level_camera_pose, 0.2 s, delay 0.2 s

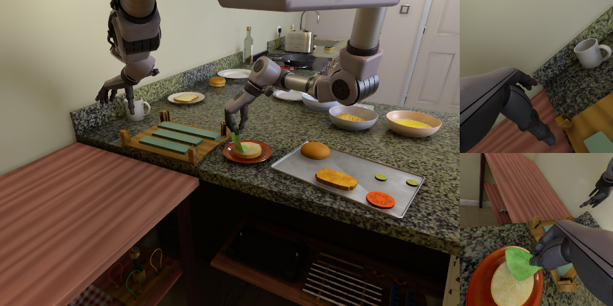R 24 430 974, 5 100 1, -98 5 -17, 0, tips 14 40 126, 21 52 126, 5 52 126, -11 47 122, -28 49 109. L -404 367 1066, -21 97 8, 84 22 -49, 96, tips 15 12 123, 26 -105 124, 5 -106 125, -16 -106 122, -40 -102 103. Base. Camera 530, 0 47 88, 100 1 0
R506608494505600501402505483000t500500500i500500500m500500500r500500500l500500500 L399592517479597508584522451096t500500500i500500500m500500500r500500500l500500500 B500500500

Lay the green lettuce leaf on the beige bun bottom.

R515600496517598503403518483000t501509497i499493497m500496498r499500500
